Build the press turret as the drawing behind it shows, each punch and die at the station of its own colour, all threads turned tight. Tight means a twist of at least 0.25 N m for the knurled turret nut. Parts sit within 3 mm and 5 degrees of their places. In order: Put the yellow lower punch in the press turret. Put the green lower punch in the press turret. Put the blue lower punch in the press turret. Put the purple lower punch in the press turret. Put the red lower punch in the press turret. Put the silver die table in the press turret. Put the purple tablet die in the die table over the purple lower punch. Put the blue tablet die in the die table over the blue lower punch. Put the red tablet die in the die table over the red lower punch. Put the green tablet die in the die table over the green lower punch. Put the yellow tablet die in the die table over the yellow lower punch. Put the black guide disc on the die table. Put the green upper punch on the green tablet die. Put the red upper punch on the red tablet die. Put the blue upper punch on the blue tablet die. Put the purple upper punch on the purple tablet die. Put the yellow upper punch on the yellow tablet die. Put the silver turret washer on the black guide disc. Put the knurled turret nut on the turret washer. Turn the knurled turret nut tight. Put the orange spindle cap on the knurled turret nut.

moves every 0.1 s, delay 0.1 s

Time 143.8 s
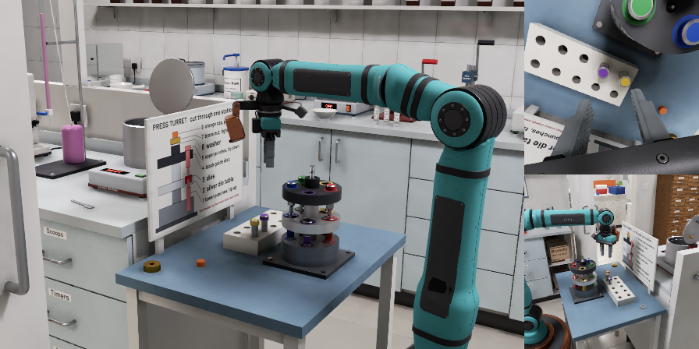C514 R505602663500600500513499401043

R497564506500488500500
R499553503500492500500
R500540501500495501500
R500525500
R500513500
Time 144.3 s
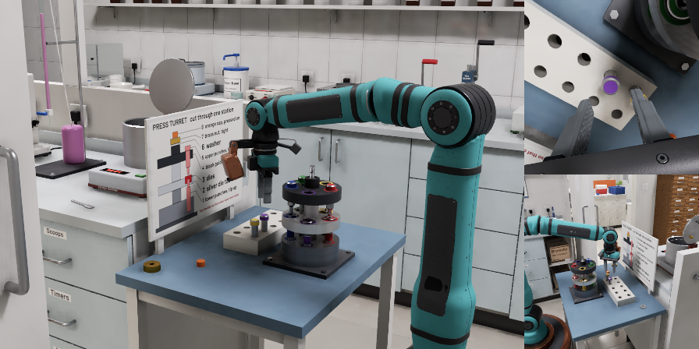C514 R503625666500600499527499404043

hold
hold
hold
hold
R501505499501500500500
R501511499
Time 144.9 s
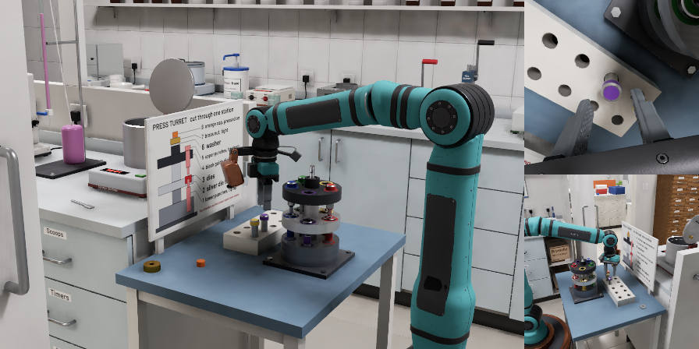C514 R503628666500600499527499404043

R501517499
R501518499
R501516500
R501512500
hold
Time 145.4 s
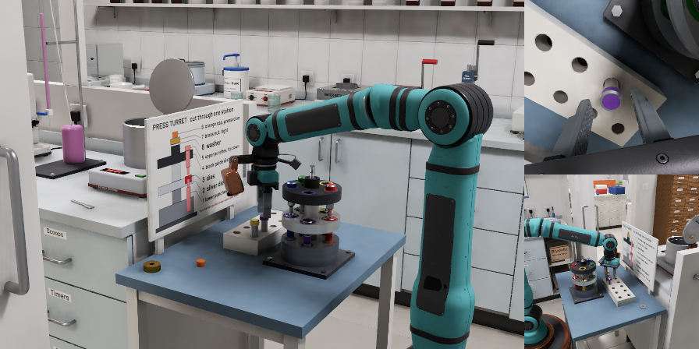C514 R503634666500600500527500404043

R501503499
hold
R500499499500500500460
R500499499500500500460
R500499500500500500460
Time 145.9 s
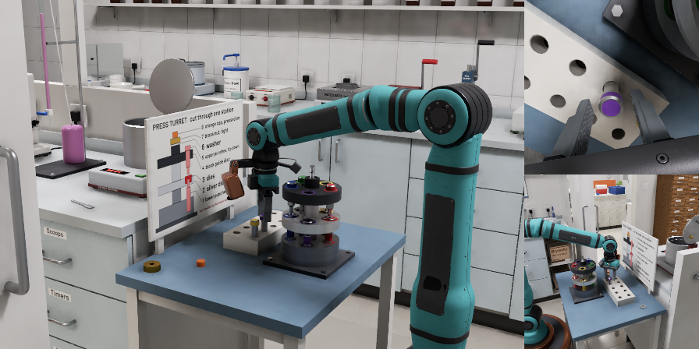C514 R503636666500600500527500404043

R501499500501500500475
R501498500
R501491499
R501483499500500500500
R501473499
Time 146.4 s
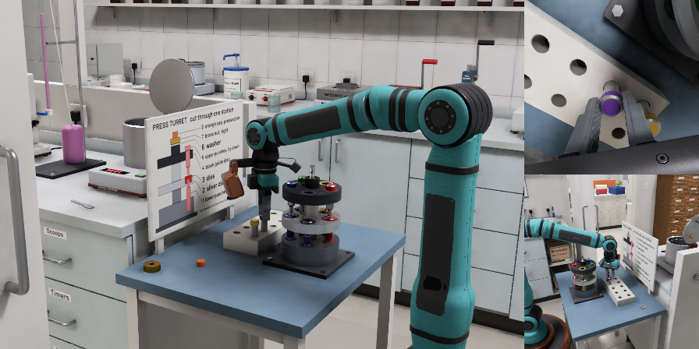C514 R503634666500600501527501404025

R501468499
R500470499
R500477500
R500487500
R501493500
